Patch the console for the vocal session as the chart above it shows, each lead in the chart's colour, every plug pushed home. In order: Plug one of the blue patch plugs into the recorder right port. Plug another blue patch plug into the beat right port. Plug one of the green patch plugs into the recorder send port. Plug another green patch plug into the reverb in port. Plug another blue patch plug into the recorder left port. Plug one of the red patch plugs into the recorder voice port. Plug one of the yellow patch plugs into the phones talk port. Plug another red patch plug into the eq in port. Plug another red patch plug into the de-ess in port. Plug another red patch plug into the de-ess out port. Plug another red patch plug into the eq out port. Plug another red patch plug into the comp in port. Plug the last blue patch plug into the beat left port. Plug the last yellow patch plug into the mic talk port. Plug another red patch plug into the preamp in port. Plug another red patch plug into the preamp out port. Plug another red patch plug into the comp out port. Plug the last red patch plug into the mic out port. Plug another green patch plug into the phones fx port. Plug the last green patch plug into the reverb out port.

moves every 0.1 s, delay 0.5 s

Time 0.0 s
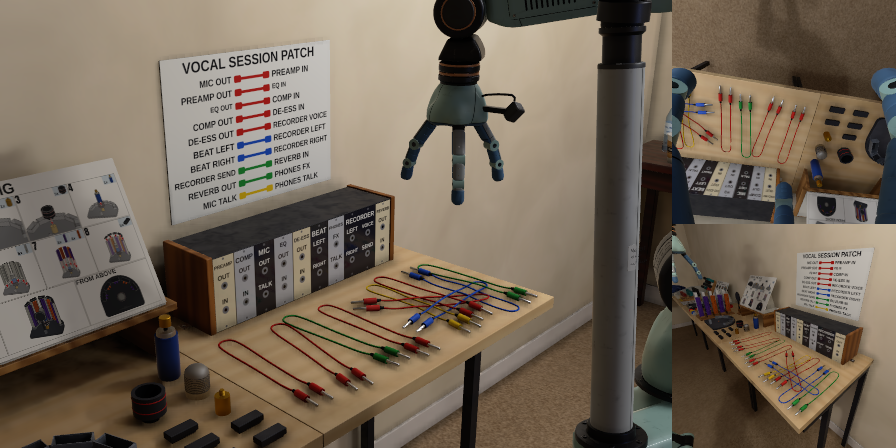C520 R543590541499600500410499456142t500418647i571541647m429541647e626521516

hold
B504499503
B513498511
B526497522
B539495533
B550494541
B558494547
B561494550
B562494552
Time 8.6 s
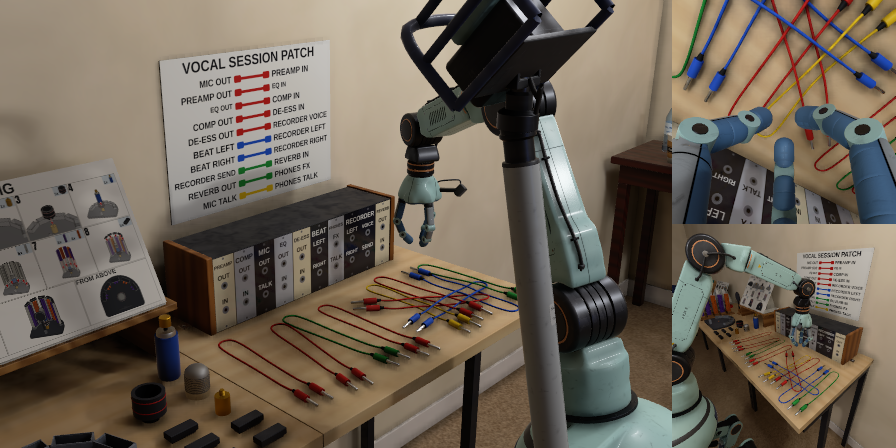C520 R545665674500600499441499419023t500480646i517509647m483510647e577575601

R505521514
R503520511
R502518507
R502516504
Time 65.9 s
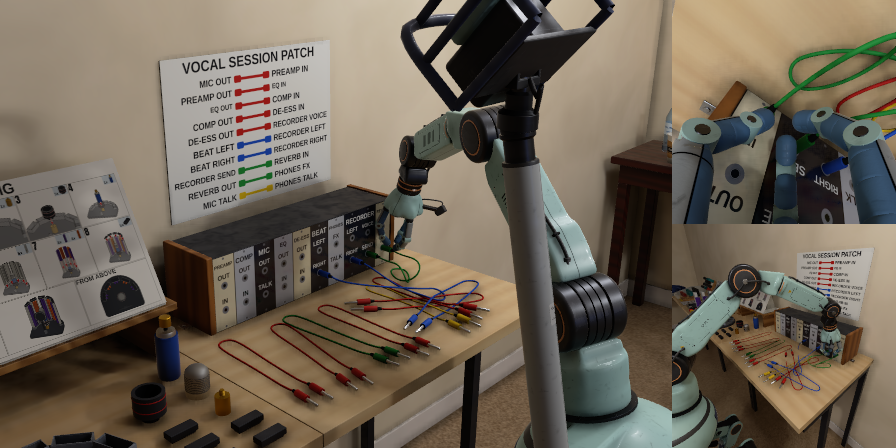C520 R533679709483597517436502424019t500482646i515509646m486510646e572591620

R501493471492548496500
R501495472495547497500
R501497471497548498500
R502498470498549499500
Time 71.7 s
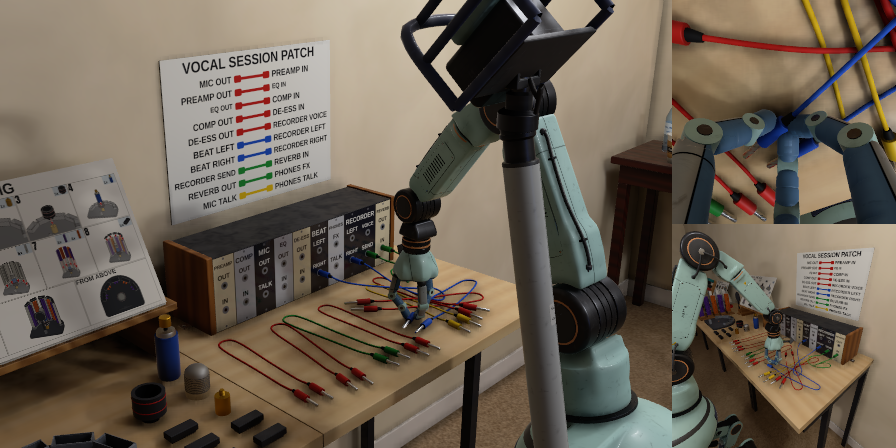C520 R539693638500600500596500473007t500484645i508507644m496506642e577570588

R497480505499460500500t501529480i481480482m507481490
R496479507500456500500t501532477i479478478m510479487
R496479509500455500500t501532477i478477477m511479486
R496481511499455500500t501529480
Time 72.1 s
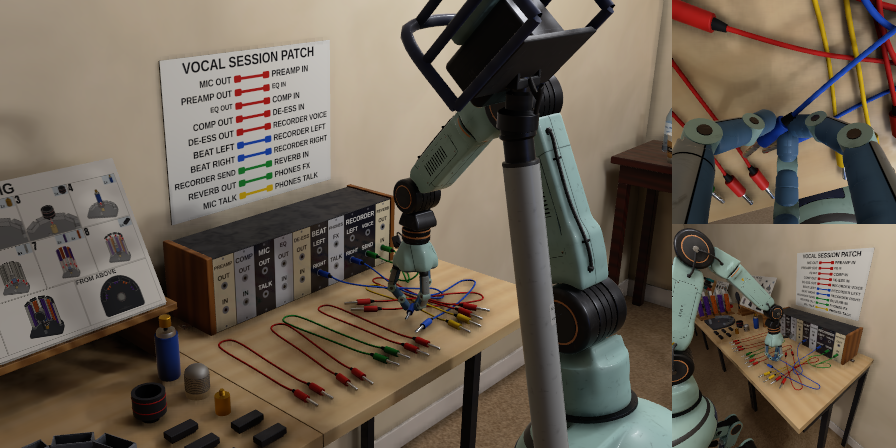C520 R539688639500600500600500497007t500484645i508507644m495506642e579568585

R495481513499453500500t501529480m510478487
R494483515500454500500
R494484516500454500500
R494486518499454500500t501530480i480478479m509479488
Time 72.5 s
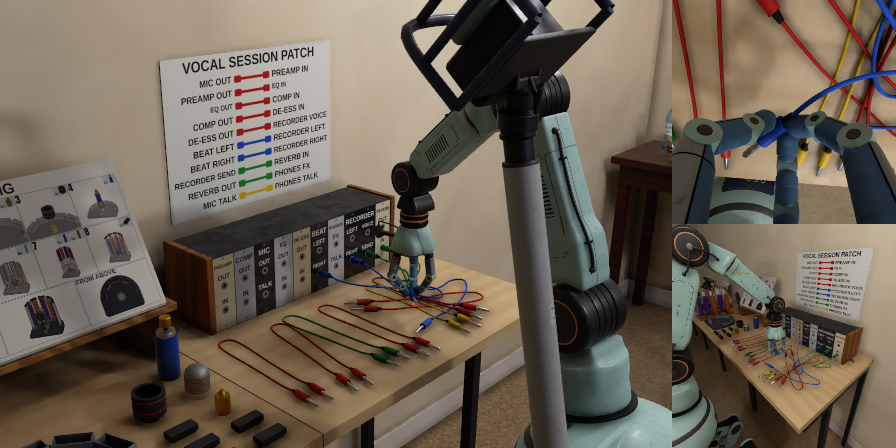C520 R538679641500600500584500555006t500484645i508507644m495506642e581567583

R494487520499454500500
R494489520500454500500t501530479
R493491521500453500500t501531479i481477479m508478488
R493493522500454500500
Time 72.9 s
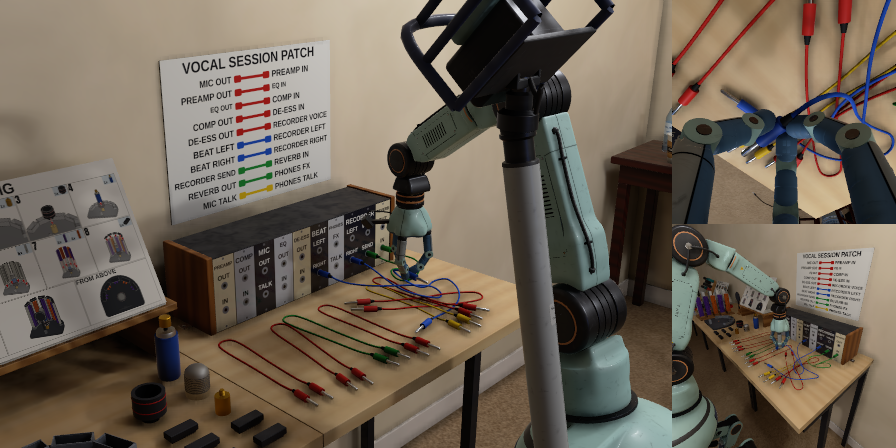C520 R535671647500600500529500596006t500484645i507506644m495505642e580568585

R493494523500454500500t501531479m507478489
R493496522500454500500t500529482i473483475m525484477
R493498522500454500500
R492499522500454500500
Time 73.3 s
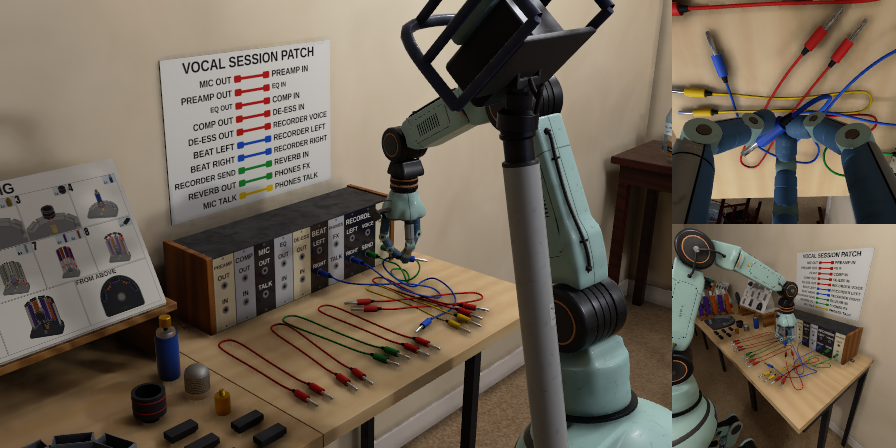C520 R533665655500600500461500592006t500484645i507506644m495505642e577570590

R492501523500453500500
R492503522500453500500
R491505521500454501500
R491506519500456501500
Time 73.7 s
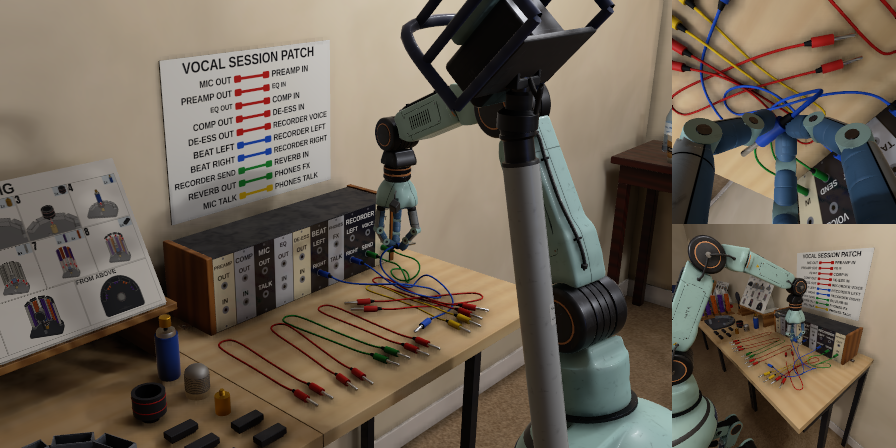C520 R530663665500600500411500545006t500484645i507507644m495506642e574574597

R491507518500458500500
R491508516500463500500
R492509513500469500500
R493508510500477500500
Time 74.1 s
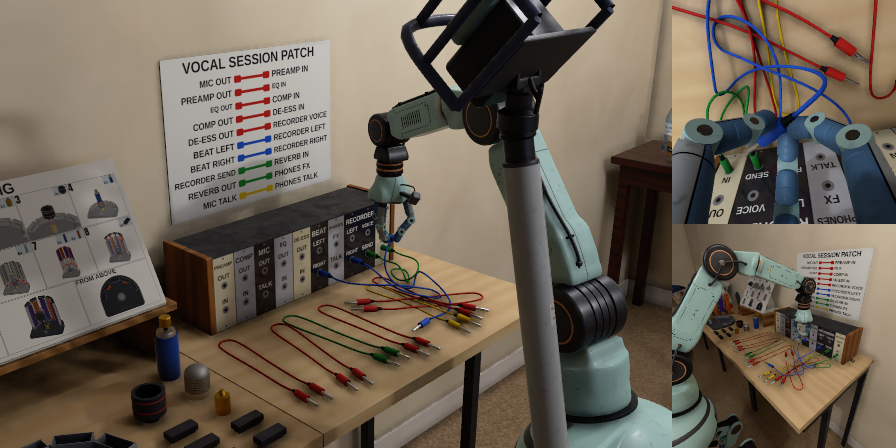C520 R526664675501600500403500476006t500484645i507507644m496506642e570580605

R493508509501484500500
R494507508501491501500t500526484i475483478m521484480
R495506506500496501500t500520489i482486485m515487487
R496505504
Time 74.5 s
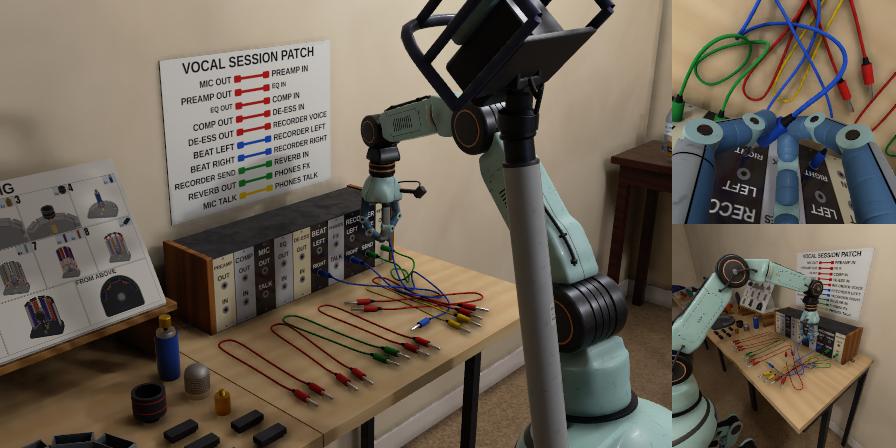C520 R522667683500600499432500426006t500484645i507507644m496506642e566586611

R496504503
R497502502i481486485
R499501501
R500501501
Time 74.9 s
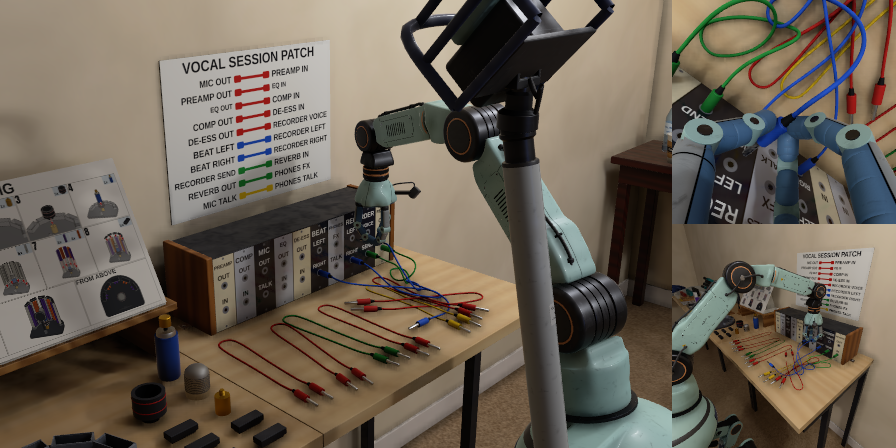C520 R520670686500600500450500414006t500484645i507507644m496506642e564590614

hold
hold
hold
R500500500502500501500
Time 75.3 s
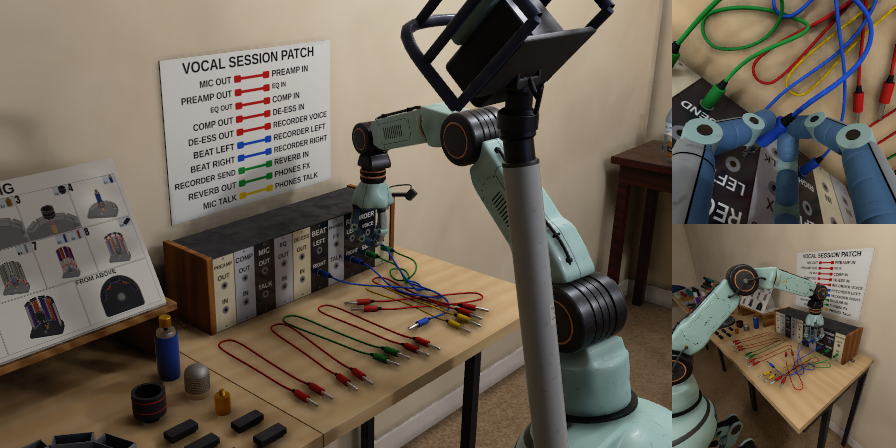C520 R518671687500600500450500413006t500484646i507507644m496506642e563591615

R499501501504501503500
R498501502505501505500
R497501503505501506500
R497501503504501505500
R496500503
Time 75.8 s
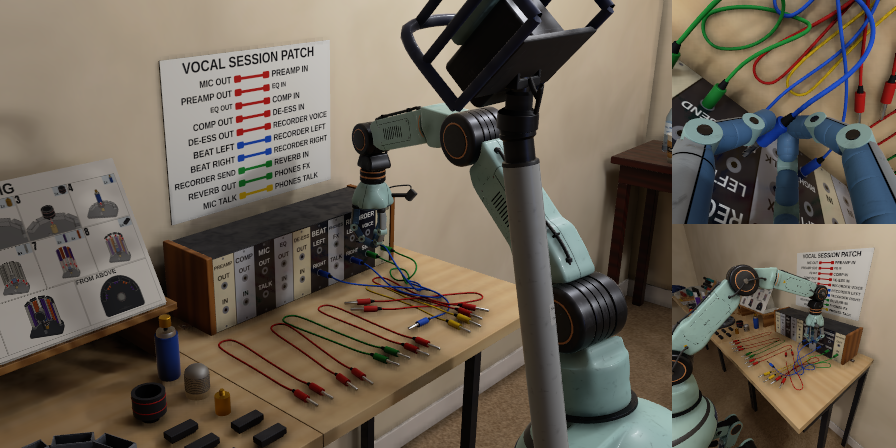C520 R518672688500600500450500413006t500484646i507507644m496506642e564591615

R496500504
R496501504501500501500
R497500503503500503500
R498499502504500503500
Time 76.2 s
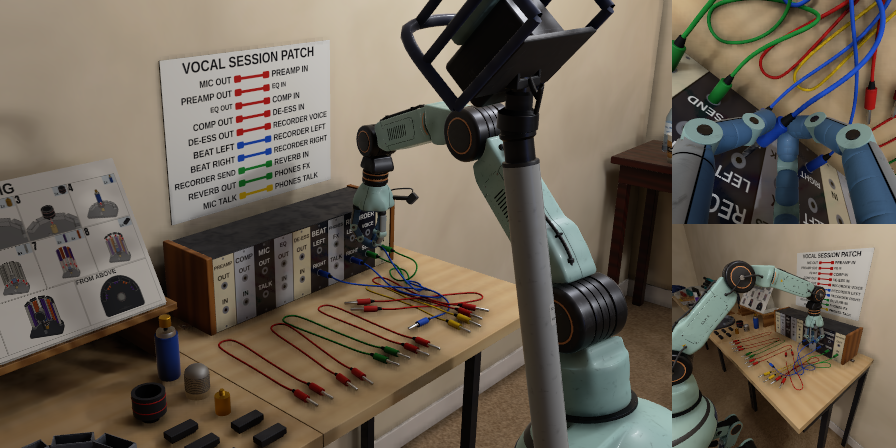C520 R517672689493599507448502414006t500484646i507507644m496506642e565587612

R499499501502500502500
R499500501
hold
hold
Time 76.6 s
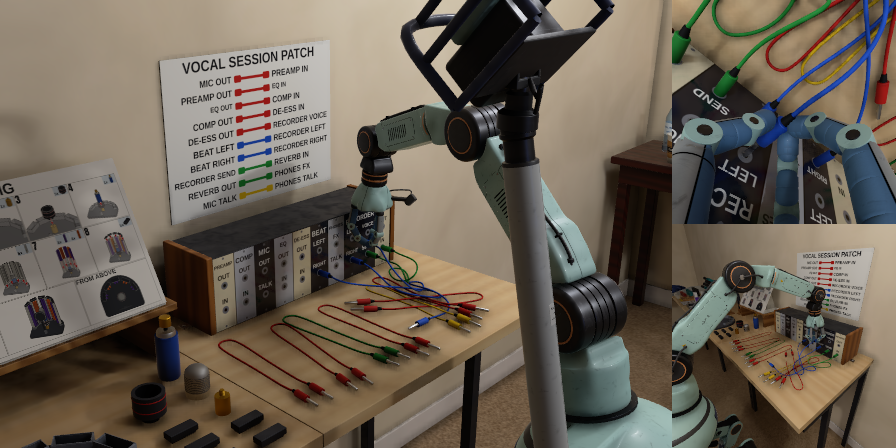C520 R515673691491599509448503415006t500484646i507507644m496506642e565588613

hold
R499500501504500504500
R497500502508500509500
R497499503510500511500t500522488i479485483m516487487
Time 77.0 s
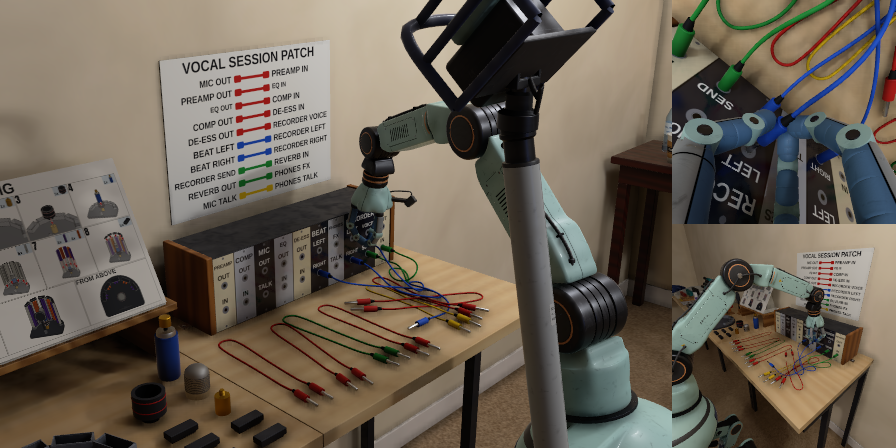C520 R515672691488599512448504415006t500484646i507507644m496507642e566587612

R497499503509500509500t500518490i483488486m513489489
R497499503506500506500t500506497i494495496m505496497
Rt500499500i501500500m499500500
Rt500498500i502501500m498501500
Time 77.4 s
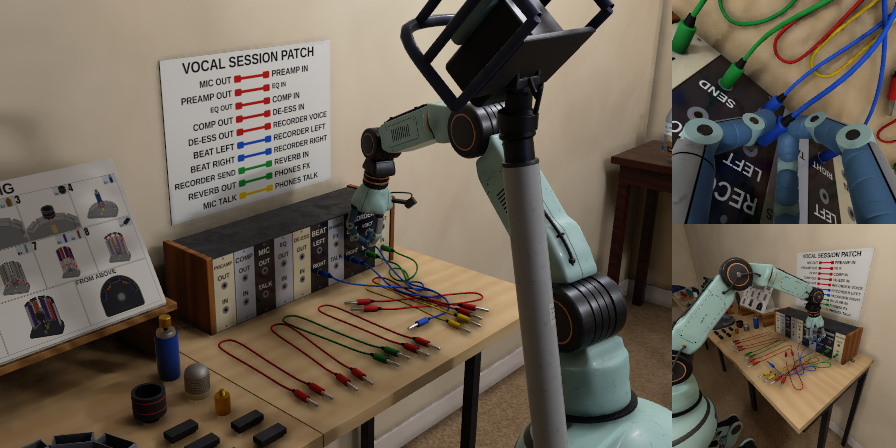C520 R514672692482597517448506415006t500484646i507507644m496507642e567584610

hold
hold
Ri499499500
R501501500501499500500
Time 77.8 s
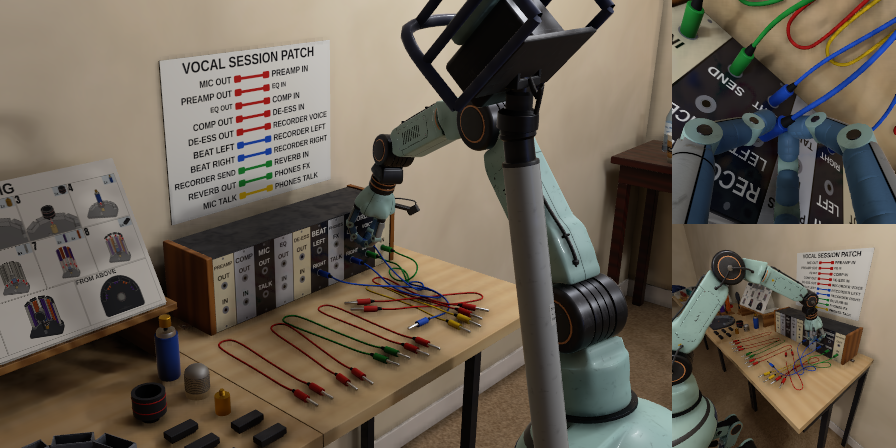C520 R513672693474593526447508415008t500483646i508508644m496507643e570581607

R501502499502498500500
R502503498505498504500
R502503498507499508500
R502501498505500506500i499498499
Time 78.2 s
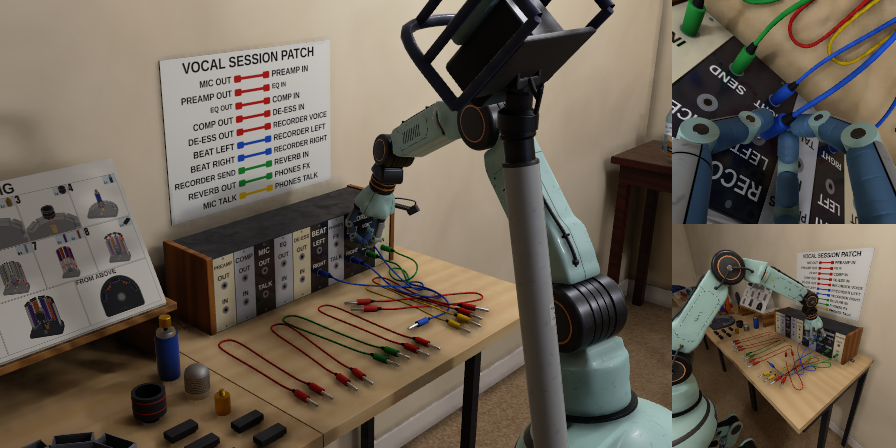C520 R513672693473593526447508415012t500482646i510509644m494508642e570581607

hold
hold
Rt500498501i505499502m496498504
R500500500i506500502
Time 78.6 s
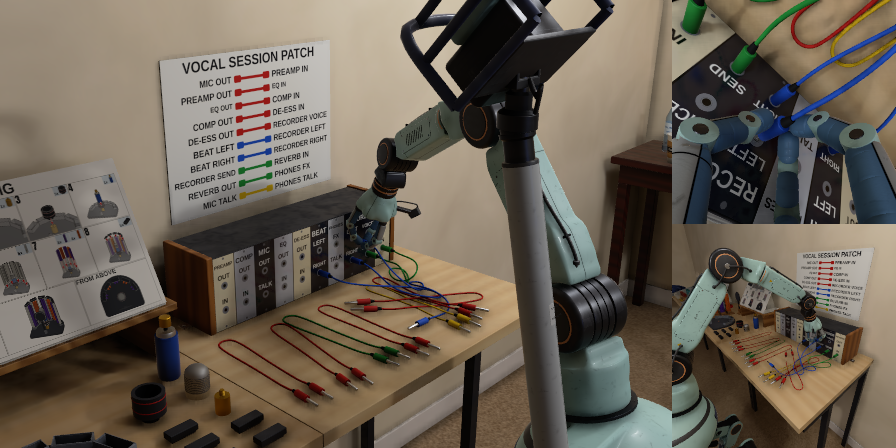C520 R513673693467589531449511415011t500481646i509509644m494508643e571579604

Ri505500502
Rm502497501
Rt500501500m500499500
Rt500512495i487492493m513491491
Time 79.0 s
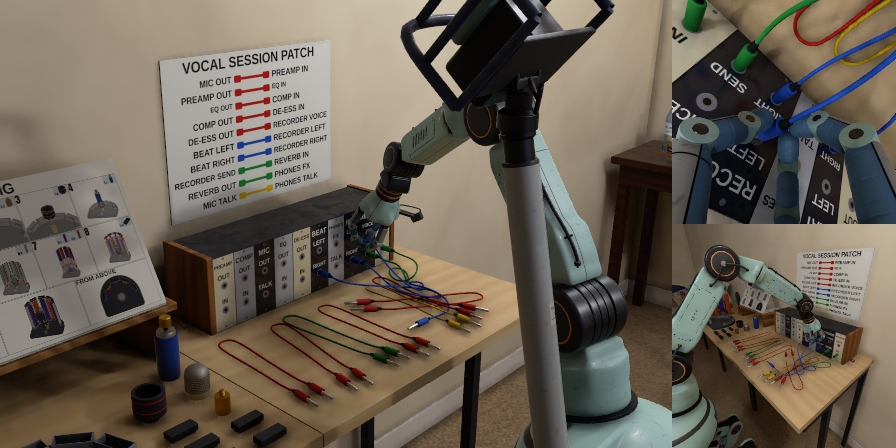C520 R514673692466588533448512415012t500481646i509508644m493508644e572578604

Rt500522488i475485482m525485480
Rt500519491i479488486m521487484
Rt500519490i483489487m519487485
R500500500t500520489i482488486m521486483
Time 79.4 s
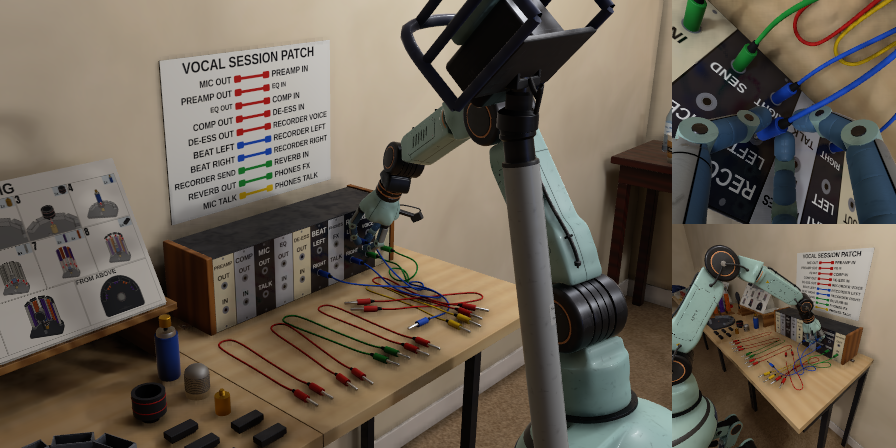C520 R513673692466588533448512415016t500480647i514508646m490506647e572578604

R499500501
R498500502
R497500503t500521488i480487484m522485481
R494500506t500524486i477485481m524483478
R491500509t500526484i474483477m527481474
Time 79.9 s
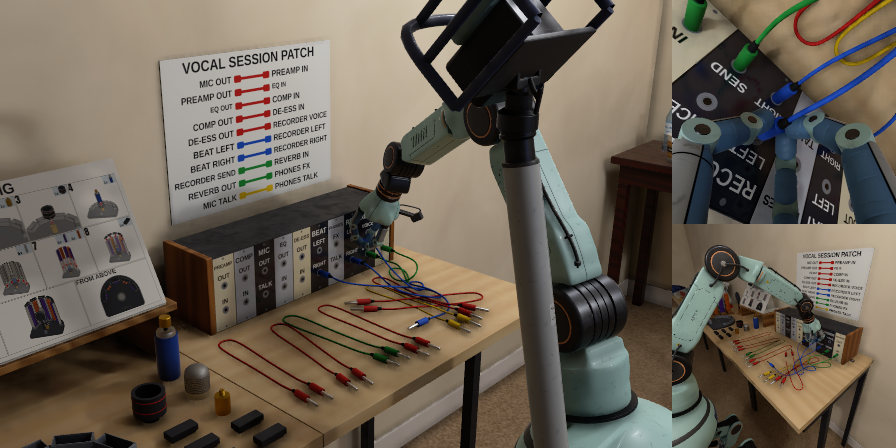C520 R513673692466588533448512415006t500483646i507506643m495505644e572578604

R489500510t500527484i473482475m528480473
R488501511501500500500
R492501508i473482476
hold
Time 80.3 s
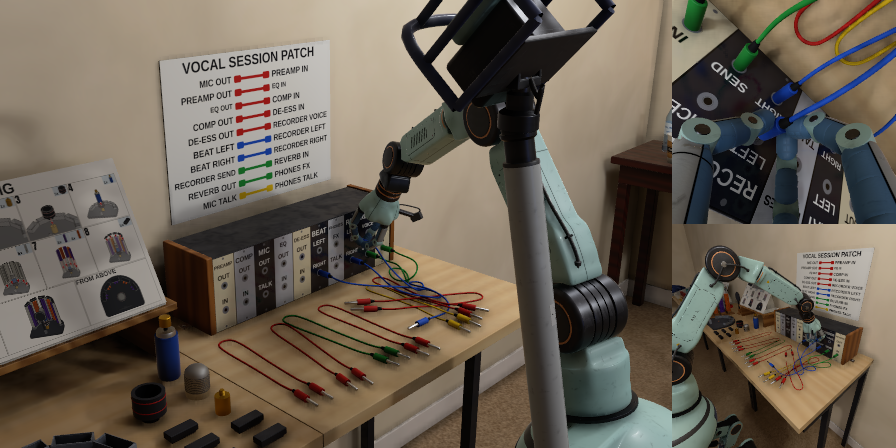C520 R513673693466588532448511415006t500483645i507506643m496506644e571579604

hold
R497500503
R500500501t500521489i478486483m522484481
R500501501t500507497i492495496m508494495
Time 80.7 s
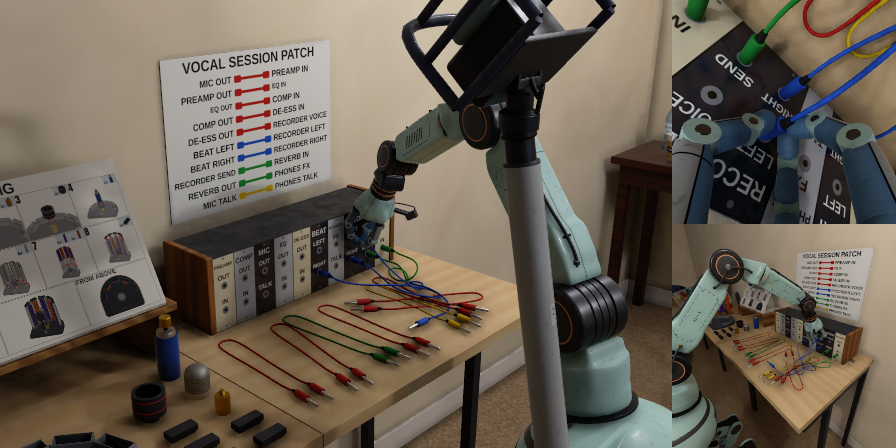C520 R511673695467589533448512416006t500484645i507507643m496506644e570581606

Rt500499500i501500500m500501500
Rt500498500i502501500m499501500
hold
hold
Rm500499499
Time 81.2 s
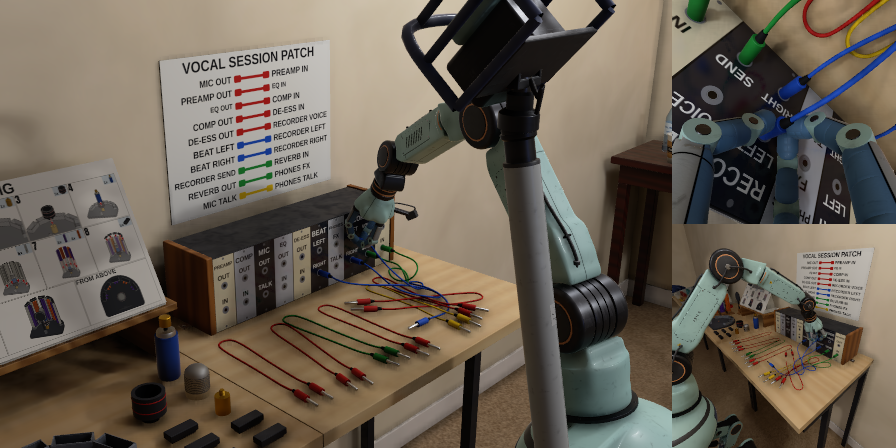C520 R511673695467588533448512416006t500484645i507507643m496506644e570580606

R500500500t500500499
hold
Ri500498499
hold
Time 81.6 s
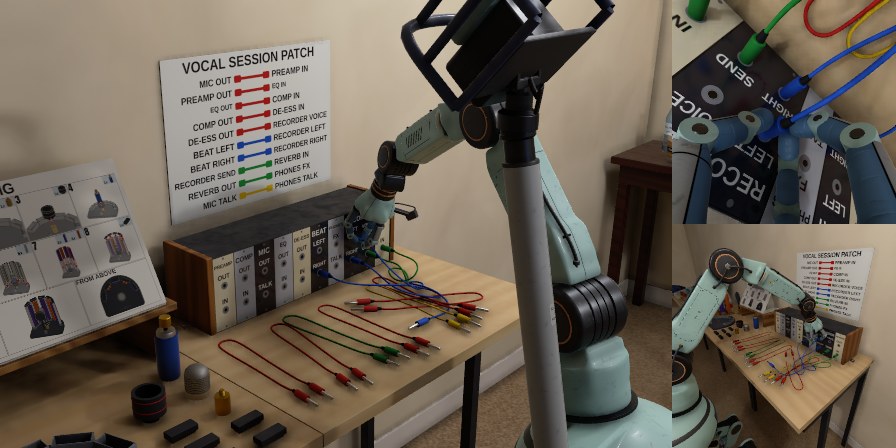C520 R511673695466588533448512415012t500481645i509509644m494508644e570580606

R500499500499500499500m500498499
R501494498494500494500
R504486495488498487500t500501500i499498500
R510477486484491480500m501500500
R515472475483484477500t500502501i503501502m493503502
R517480461486476480500t500500501i505503502m491503502
R515494451491471486500t500499501i506503502m491503502
R511515451495469493500t500499501i505502502m494502502
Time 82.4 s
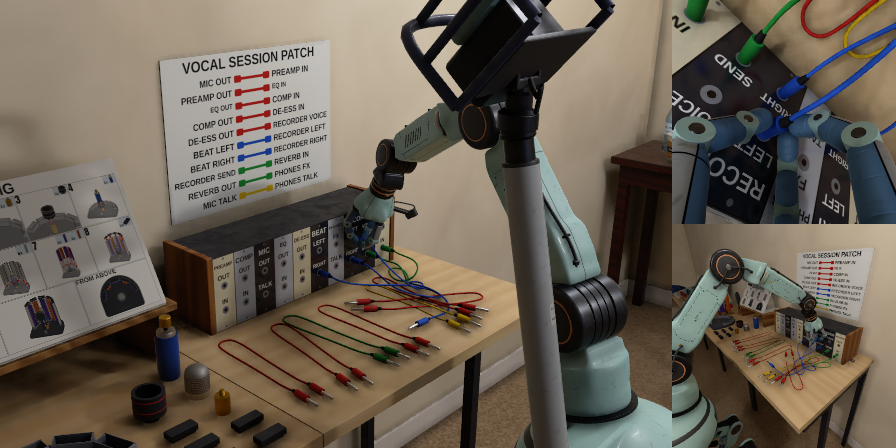C520 R511671694472592527449510414011t500481645i510507643m494507643e569582608

R505534458497468497500t500499501
R499544474499469499500m498500501
R495545487499471500500
R495535496499479500500i501500500
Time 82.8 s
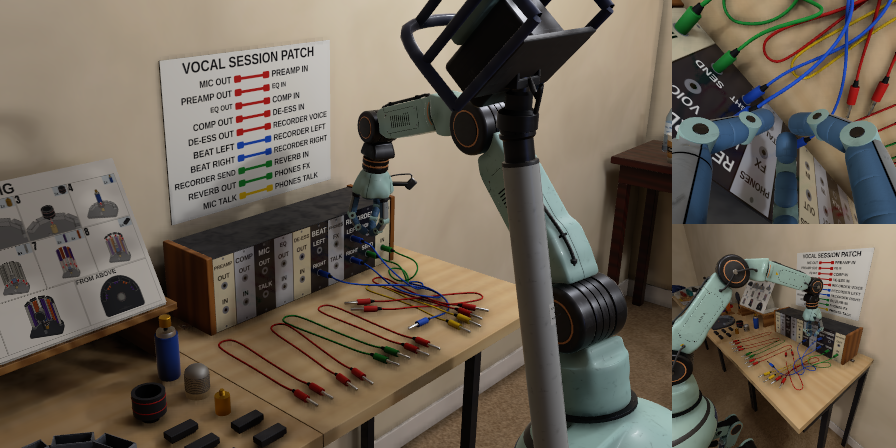C520 R518663680496600503477503403016t500482646i512508645m488509645e567581605

R497522500500488500500
R499509501500495501500
hold
hold
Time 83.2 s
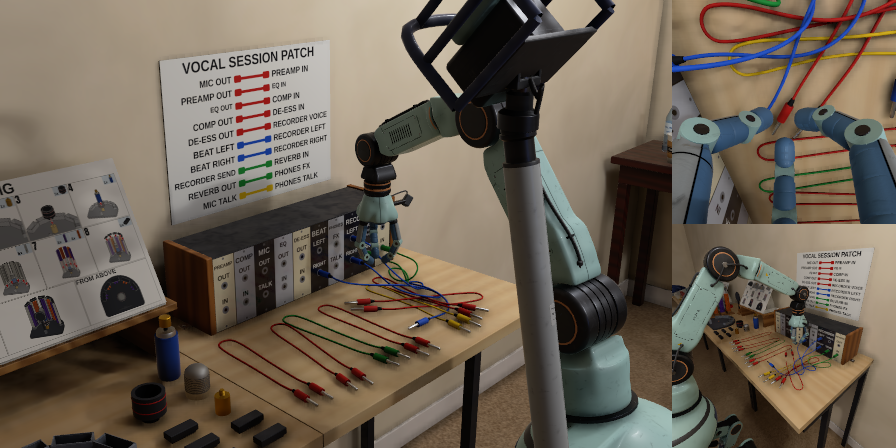C520 R519677665500600500523500403022t500481647i516510646m484510647e566580602

hold
R494500491
R489502482501501500500
R491512485
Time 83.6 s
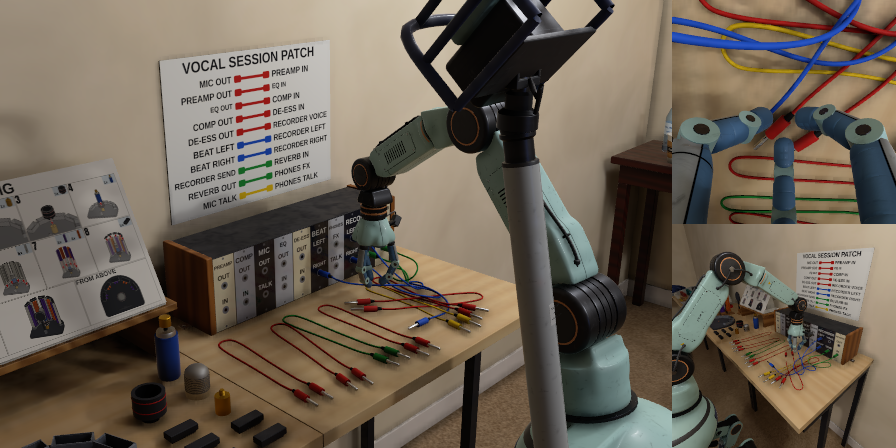C520 R518686665500600500539500408022t500481647i517510646m483509647e565582604

R495522494
R498519500
R498510501
R498507500500500500500
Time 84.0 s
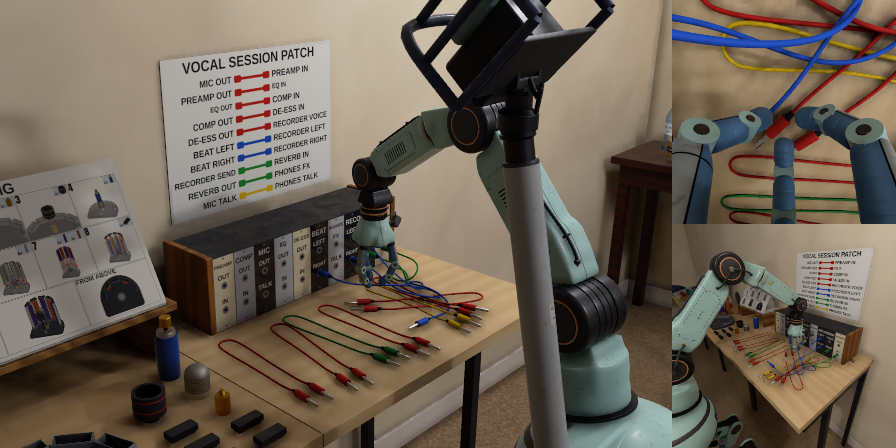C520 R516686663500600500539500408022t500481647i517510646m483509647e564581602

R499507500
R500507501
R500506501
hold
